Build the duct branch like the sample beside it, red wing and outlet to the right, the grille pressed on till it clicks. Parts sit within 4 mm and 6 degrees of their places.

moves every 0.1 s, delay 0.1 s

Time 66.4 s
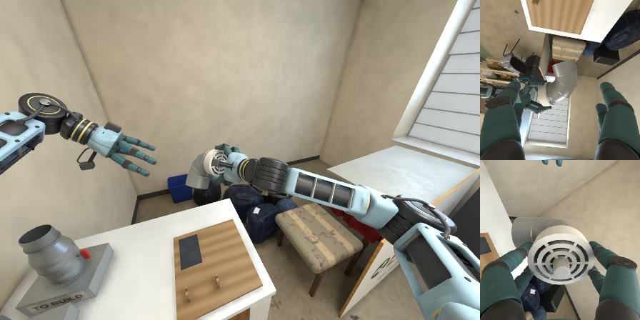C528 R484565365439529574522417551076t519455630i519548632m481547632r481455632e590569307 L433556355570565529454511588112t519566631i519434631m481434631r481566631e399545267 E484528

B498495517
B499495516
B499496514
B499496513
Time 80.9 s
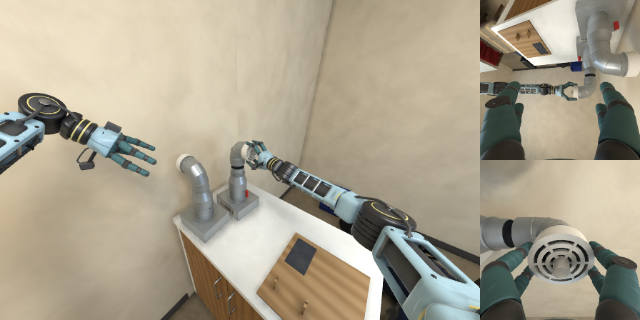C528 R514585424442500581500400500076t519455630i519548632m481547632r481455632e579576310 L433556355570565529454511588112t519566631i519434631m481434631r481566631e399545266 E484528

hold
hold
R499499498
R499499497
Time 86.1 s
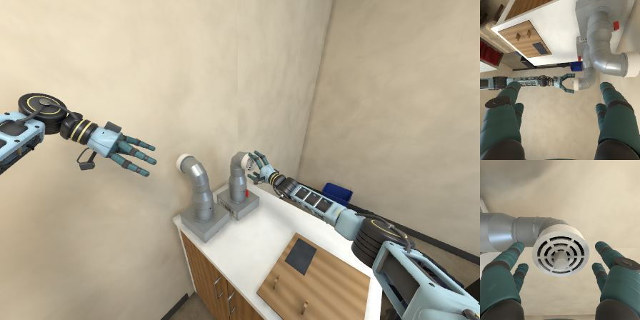C528 R518599419442499582501400499104t519440631i519560631m481560631r481440631e583586305 L433556355570565529454511588112t519566631i519434631m481434631r481566631e399545266 E484528

R531499455
R526499460
R520499468
R512500480
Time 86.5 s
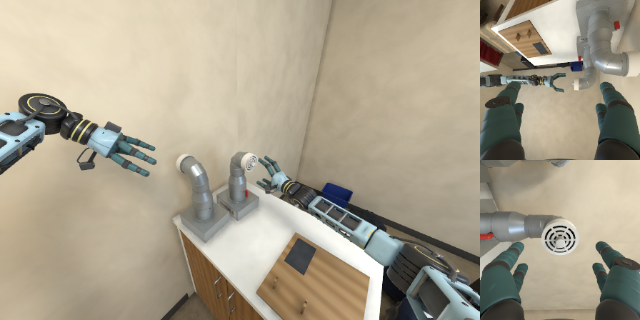C528 R528599404442499582501400499104t519440631i519560631m481560631r481440631e597592292 L433556355570565529454511588112t519566631i519434631m481434631r481566631e399545267 E484528

hold
R501500496
hold
hold
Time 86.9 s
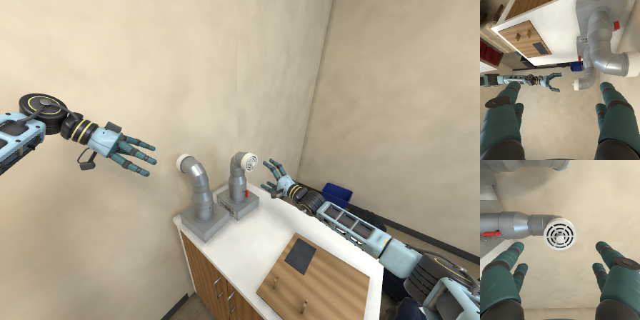C528 R532599400442499582501400499104t519440631i519560631m481560631r481440631e601592288 L433556355570565529454511588112t519566631i519434631m481434631r481566631e399545267 E484528

hold
hold
hold
hold
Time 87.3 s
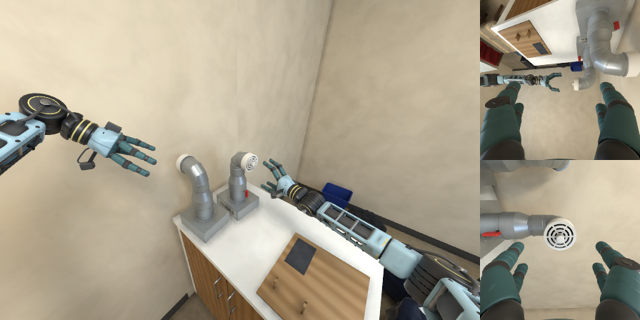C528 R531599400442499581501400499104t519440631i519560631m481560631r481440631e601593288 L433556355570565529454511588112t519566631i519434631m481434631r481566631e399545267 E484528

hold
hold
hold
hold
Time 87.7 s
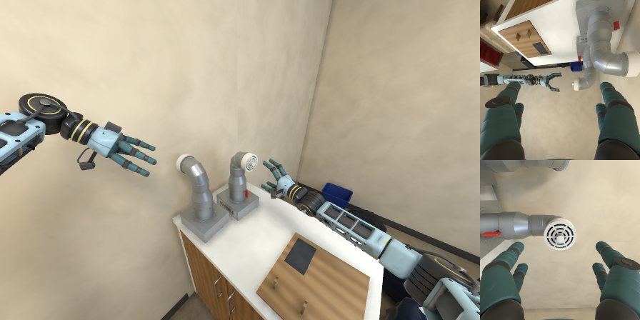C528 R531599400442499581501400499104t519440631i519560631m481560631r481440631e601593288 L433556355570565529454511588112t519566631i519434631m481434631r481566631e399545267 E484528

done
